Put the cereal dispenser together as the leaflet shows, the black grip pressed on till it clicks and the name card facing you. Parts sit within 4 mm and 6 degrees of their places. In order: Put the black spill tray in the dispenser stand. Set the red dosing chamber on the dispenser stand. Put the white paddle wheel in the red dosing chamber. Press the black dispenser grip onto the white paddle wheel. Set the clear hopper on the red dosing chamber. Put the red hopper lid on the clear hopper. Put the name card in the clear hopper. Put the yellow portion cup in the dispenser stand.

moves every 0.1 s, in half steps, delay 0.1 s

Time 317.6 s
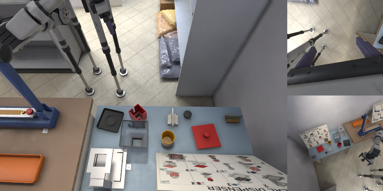C559 R456629419512599507530503405110e375601371

hold
R500502500
R498508504504500502500e494500500
R497520508514502504500e486504499
R496532514524504506500e477506498
R494542521532508506500e472512498
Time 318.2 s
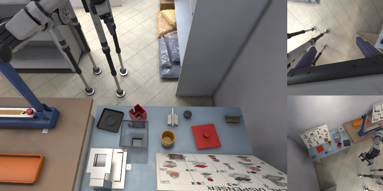C559 R455632421510599513529509405110e373602371

R494550527542514508500e462512499
R494554529550520509500e452514500
R498552528559526507500e443516502
R504548526566536506500e435520504
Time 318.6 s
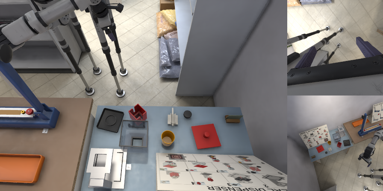C559 R454642426508591541517540410110e364605371

R513542515571550505500e430524508
R524538497572562503500e423524512
R533540471574574502500e417526517
R537546439571588505500e412526524
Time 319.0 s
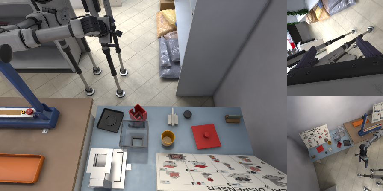C559 R458651428528562573487578439110e350609373

R530560404566598509500e410528531
R515580375561606515500e410526537
R490608355557610522500e409526542
R458634348550610530500e413524547
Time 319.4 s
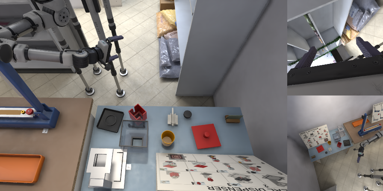C559 R462664407573534559458591500110e332615380

R419658356544608538500e419524553
R385672378542602545500e426518555
R359678408541592549500e433514554
R342674447539582551500
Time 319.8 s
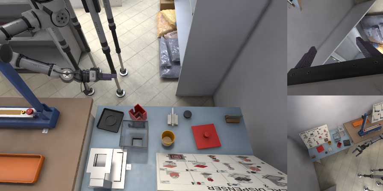C559 R444696381588546509458569559110e317620390

R338660482538570552500
R346638512535558549500e457508545
R362614531533548543500
R384590540529536536500
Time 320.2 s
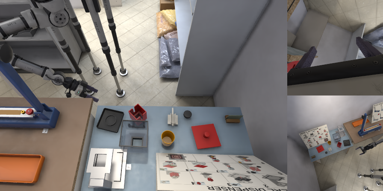C559 R412726379566574487475538589110e307623400

R414564538521526527500e486504520
R444540527514516519500e489506515
R472518517508508509500e494500508
Re502494499
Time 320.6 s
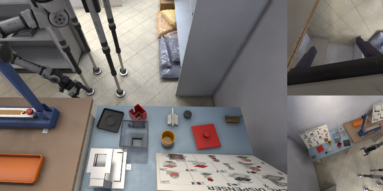C559 R396738386551585488486522597110e304624404

hold
R502500499
hold
hold
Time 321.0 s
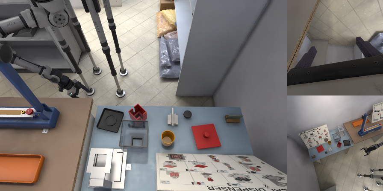C559 R396738386550586488486521597110e305623404

R500492500e498492501
R500476500e498478501
R500458500e500460500
R500446500e500446500
R500440500e503440500
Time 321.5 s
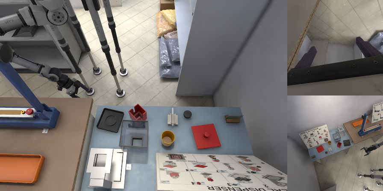C559 R396732386550586488486521597110e305616404

R500444500e501444502
R500452500e500452500
R500456500e500456500
R500458500e500458500
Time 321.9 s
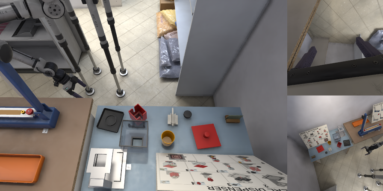C559 R396721386550586488486521597110e305605404

R500466500e499468498
R500482500e497484500
hold
hold
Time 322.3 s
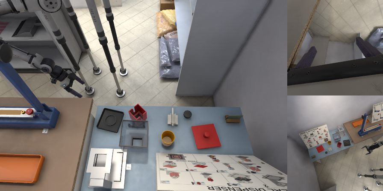C559 R396716386550586488486521597110e304601404

hold
hold
hold
B500500502
B501502508
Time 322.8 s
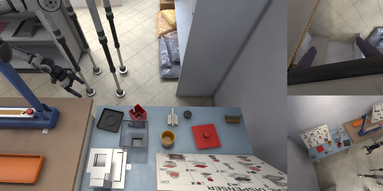C559 R396716386550586488486521597110e305601404

B503505519
B505509532
B506512544
B508514554
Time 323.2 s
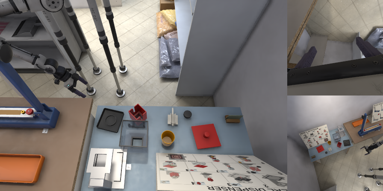C559 R406716386551586492480521596110e317601396

B509516562
B510518569
B510520575
B510521579
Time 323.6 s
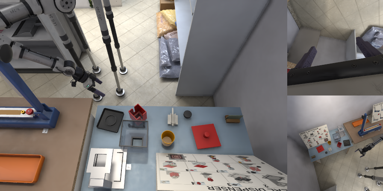C559 R435716387552586501463521591110e347601381

B510521581
B511521581
B511521580
B510520576
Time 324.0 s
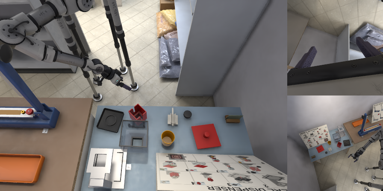C559 R471716397550586513444521580110e387601371

B509519570
B509517562
B508514554
B506511544
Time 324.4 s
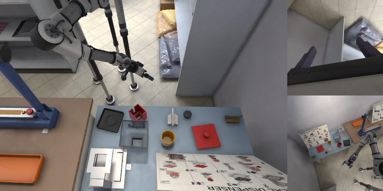C559 R499716412547586522429521568110e420601370

B504508533
B503505521
hold
hold
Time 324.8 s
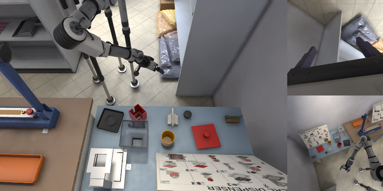C559 R510716420545586526424521561110e432601371

hold
hold
hold
R495502491496500501460
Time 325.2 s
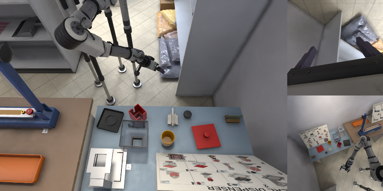C559 R510716420545586526424521562110e431601371

R490504479491498505460
R483508462482496510460
R475510447475494514500
R467508441469494516500
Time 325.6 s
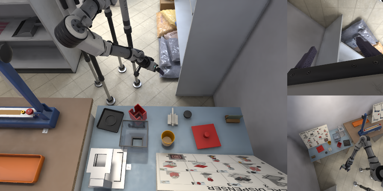C559 R508717415540589519422523558103e434597371

R464502438466494519471e501478504
R464496444466496522500e490490504
R463488452467496523500e486500505
R463480461467496523500e481500503
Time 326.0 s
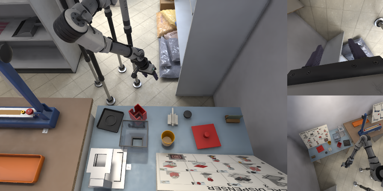C559 R500716403527596499417524550067e433593372

R460474466466494525500e479508503
R458470467466494525500e474510501
R457466463466492522500e470514505
R459464453465490518500e471504507
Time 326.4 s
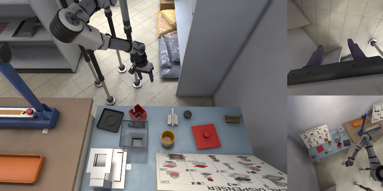C559 R492711396511597478411520540067e427595373

R458462443464490516500e468500509
R458460431462490514500e459502514
R457460421462490514500e446504518
R454460410462490514500e440504523
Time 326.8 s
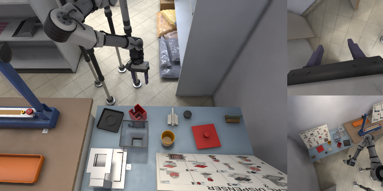C559 R483703384503589455406518529067e419595376

R452460406461490513500e440502526
R445460404461492513500e434504531
R438458405462494514500e431506537
R431456406462496517500e429510541
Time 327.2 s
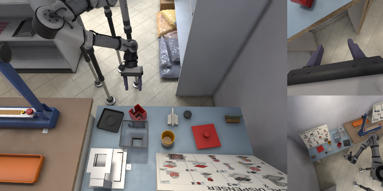C559 R473694365499575434403514518067e405595382

R428454412463496519500e430510545
R427458423466498519500e446502539
R432460435469498519500e451506538
R448470453478498514500e465506530
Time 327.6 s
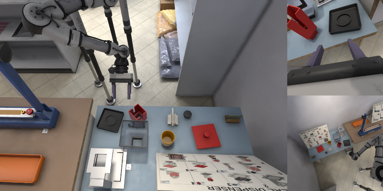C559 R459686349492556418401505513067e393596390

R467482471487500509500e479502518
R484490488
R495498497497500503500
hold
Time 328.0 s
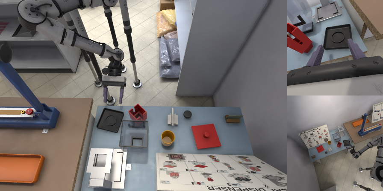C559 R453682344489549413401500512067e390595393

hold
hold
R496504490
R491510481
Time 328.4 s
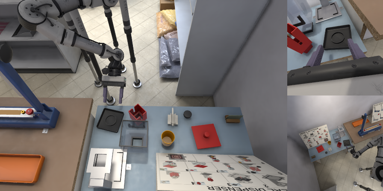C559 R453682343489548413401500512067e391596393

R486520462e481528511
R485526449e479542513
R484528439e487534506
R490528440e505520493
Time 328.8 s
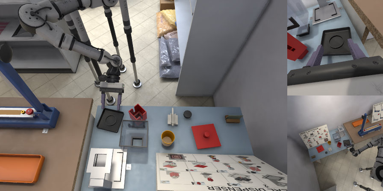C559 R450687334489548413401500512067e388602394

R493528450
R495526461
R499524477
R501522489
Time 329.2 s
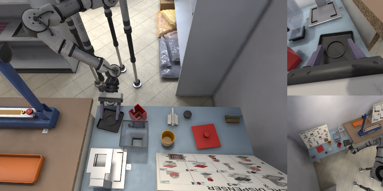C559 R449693325489548413401500512067e389605392

R500514497
hold
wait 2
R500502500500502500460
R500502500500502500460
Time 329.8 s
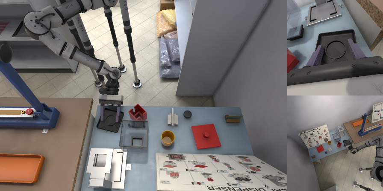C559 R449694325489548413401500512067e390607392

R500502500500500500460
hold
R500502500500500497460
R500500500500500497490
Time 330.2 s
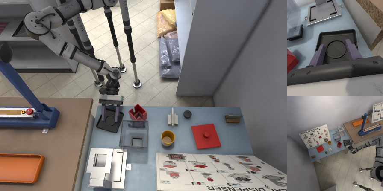C559 R449694325489548413401499512056e390607392

R500498500502500499490
R500488500500500500490
R500474497
R502456490500494500500
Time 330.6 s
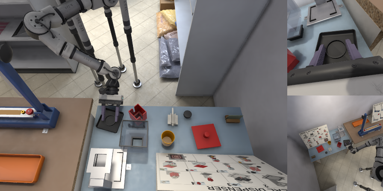C559 R449693325489549413401500512056e389605392

R503446476500488500500
R506456449500484500500
R508474421499482498500
R511494400500482500500
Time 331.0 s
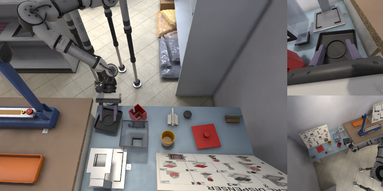C559 R450684318496549413400500504056e389596394

R507504393500484500500
R507510396500488500500
R503514407499490498500
R502510432
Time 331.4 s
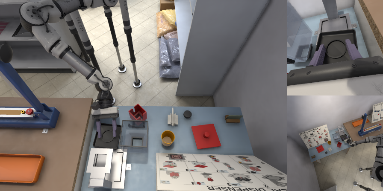C559 R451685297505549413400500494056e395599389

R500506457500496500500
R501500480
hold
hold
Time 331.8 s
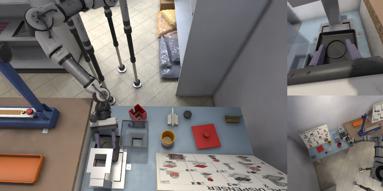C559 R451686289507549413400500492056e397600387

R500500500
hold
R500502494
R501502486498498501500
R503502470
R505502451500498500500
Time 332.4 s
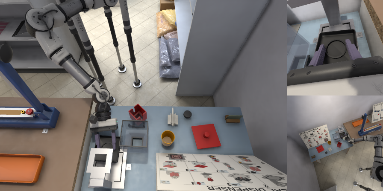C559 R451686287508548413400500491056e398601386

R505502439500496500500
R504504435501496502500
R505508448
R504514465
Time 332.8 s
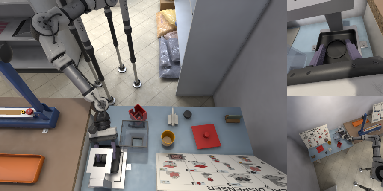C559 R452687274510549413401499489056e404604381

R500522484
R499522493498498501500
R499518498
R498510501500500500500
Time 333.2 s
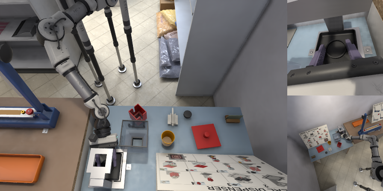C559 R453690271510548413401498488056e406608380

hold
R500510503
hold
R500508503
R500496500
R500482506
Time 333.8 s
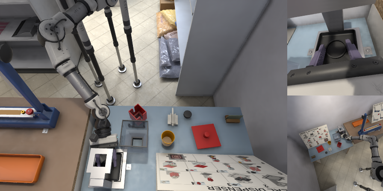C559 R453691271509548413401497488056e406608380

R498476523
R496476541499500498500
R495486561499498498500
R494488569
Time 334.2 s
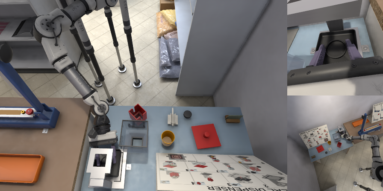C559 R452687277510548413401499488056e401603384

R496492562
R497494545
R498498523
R499500508
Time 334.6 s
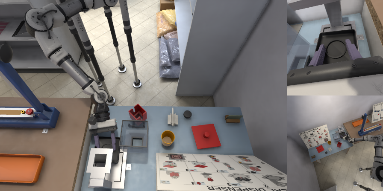C559 R451686288511548413401499488056e395601388

R501500502
hold
hold
R501500492
R503502479
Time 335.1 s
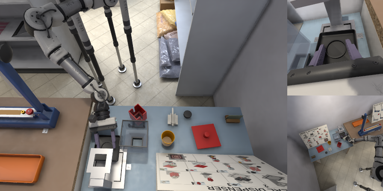C559 R451686288511548413401499488056e395601388

R504504459
R504506444499500498500
R504506438
R505508439
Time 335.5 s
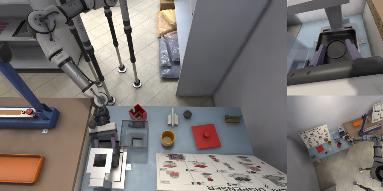C559 R452686279511548413401500487056e400604384

R504512456
R502518475
R501524492
R500522497
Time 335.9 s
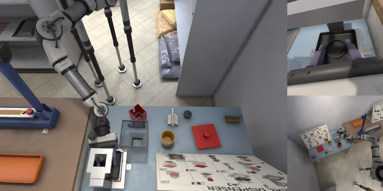C559 R453689271511548413401500487056e404609381

R500514500
hold
R501510502503500497500
hold
